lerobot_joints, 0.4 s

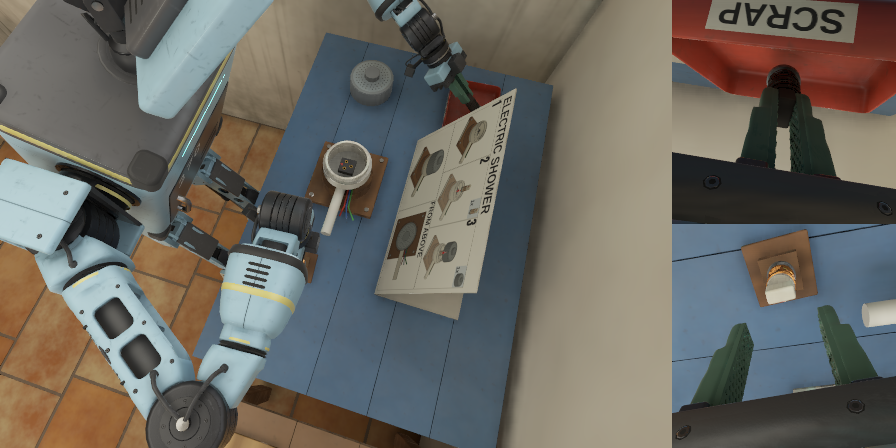R joints 113 37 -94 131 -94 87 90, 346 -122 120, 1 0 -100, -8 100 0, 49. L joints 100 72 -101 99 48 -23 -137, 597 413 62, 74 -16 -65, 21 98 -1, 11. Torso joints 437. Base. Camera 499 -315 920, -12 32 -94, 95 31 -1
{"right_j1.pos": 112.8, "right_j2.pos": 37.2, "right_j3.pos": -94.4, "right_j4.pos": 131.4, "right_j5.pos": -93.8, "right_j6.pos": 86.9, "right_j7.pos": 89.7, "right_grip.pos": 45, "left_j1.pos": 100.4, "left_j2.pos": 71.9, "left_j3.pos": -101.1, "left_j4.pos": 99.1, "left_j5.pos": 48.2, "left_j6.pos": -23.2, "left_j7.pos": -137.0, "left_grip.pos": 10, "t1.pos": 436.9, "forward.pos": 0.0, "left.pos": 0.0, "turn_left.pos": 0.0}

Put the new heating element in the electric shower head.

{"right_j1.pos": 112.8, "right_j2.pos": 37.2, "right_j3.pos": -94.4, "right_j4.pos": 131.4, "right_j5.pos": -93.8, "right_j6.pos": 86.9, "right_j7.pos": 89.7, "right_grip.pos": 45, "left_j1.pos": 99.7, "left_j2.pos": 71.6, "left_j3.pos": -101.0, "left_j4.pos": 98.6, "left_j5.pos": 47.5, "left_j6.pos": -22.7, "left_j7.pos": -136.4, "left_grip.pos": 38, "t1.pos": 437.0, "forward.pos": -0.2, "left.pos": -0.1, "turn_left.pos": 0.0}
